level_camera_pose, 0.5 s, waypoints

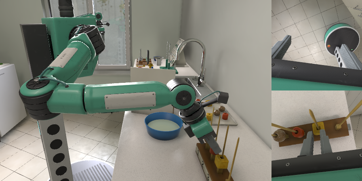R 235 362 468, 57 82 -3, -5 0 -100, 15. L -313 191 1701, 0 100 0, 55 0 -84, 110. Base. Camera 1409, 0 36 93, 100 1 0
R559591367557582497495500400015 L422548675500600500555500416110 B500500500

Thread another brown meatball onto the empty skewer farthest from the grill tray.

R554580397557582497496500400043
